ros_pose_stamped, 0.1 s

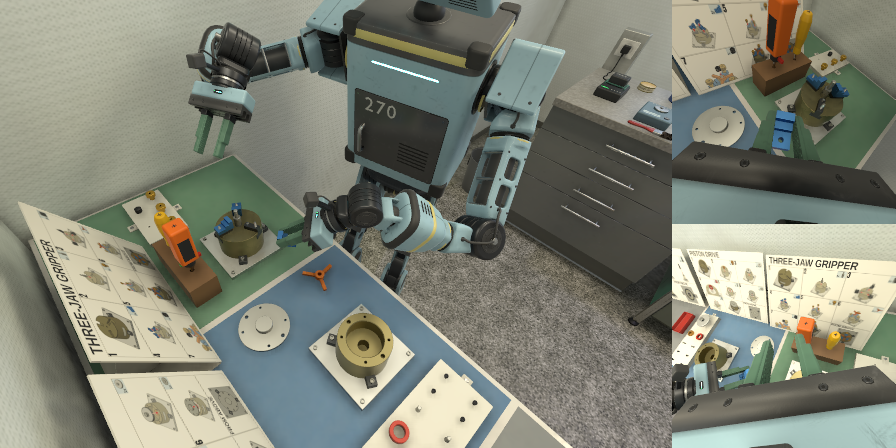R 530 -210 361, 74 20 -64, 26 -97 -1, 32. L 501 -64 167, 41 -72 -57, -87 -50 1, 23. Base. Camera 889 282 771, -60 -33 -73, -53 84 5
right_pose: {position: {x: 0.5301, y: -0.2103, z: 0.3608}, orientation: {x: -0.899, y: -0.115, z: -0.419, w: 0.057}}
right_gripper: {position: 0.0316}
left_pose: {position: {x: 0.5006, y: -0.0636, z: 0.1671}, orientation: {x: 0.766, y: -0.444, z: 0.401, w: 0.236}}
left_gripper: {position: 0.0235}
base: {forward: 0.0000, left: 0.0000, turn_left: 0.000}

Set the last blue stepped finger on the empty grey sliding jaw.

right_pose: {position: {x: 0.5300, y: -0.2104, z: 0.3608}, orientation: {x: -0.899, y: -0.115, z: -0.419, w: 0.058}}
left_pose: {position: {x: 0.4874, y: -0.1229, z: 0.1651}, orientation: {x: 0.739, y: -0.486, z: 0.387, w: 0.258}}
left_gripper: {position: 0.0000}
base: {forward: 0.0000, left: 0.0001, turn_left: 0.000}
